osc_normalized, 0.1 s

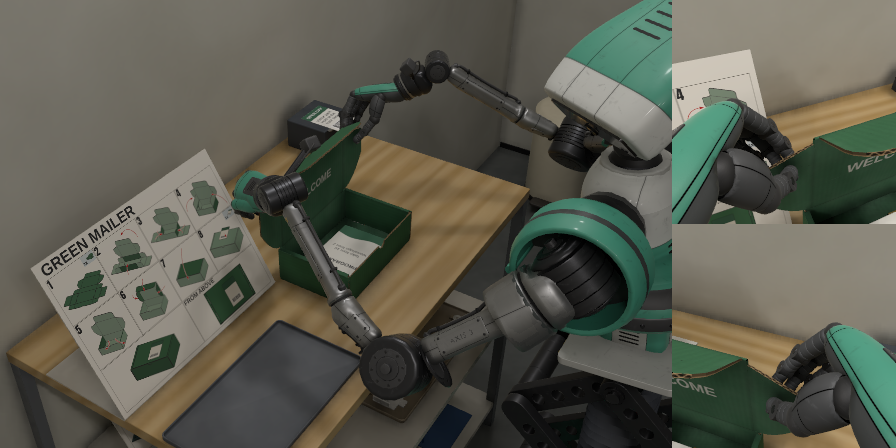R 646 -150 997, 11 57 -82, 99 0 13, 11, tips 15 34 125, 21 59 126, 4 61 125, -12 59 122, -28 62 109. L 642 140 1001, 10 -56 -82, -99 2 -13, 2, tips 16 -41 121, 21 -57 124, 4 -60 124, -12 -59 122, -27 -61 110. Base. Camera -186 1189 1954, 44 -67 -60, -84 -54 -1

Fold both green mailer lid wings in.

[0.000, 0.000, 0.000, 0.000, 0.000, 0.000, 0.98, 0.001, 0.008, 0.000, 0.000, -0.014, 0.001, -0.001, -0.008, 0.001, 0.000, -0.013, 0.000, 0.000, -0.013, 0.000, 0.000, 0.000, 0.000, 0.000, 0.000, 0.000, 1.00, 0.000, 0.000, 0.000, 0.000, 0.000, 0.000, 0.000, 0.000, 0.000, 0.000, 0.000, 0.000, 0.000, 0.000, 0.000, 0.000, 0.000, 0.000]
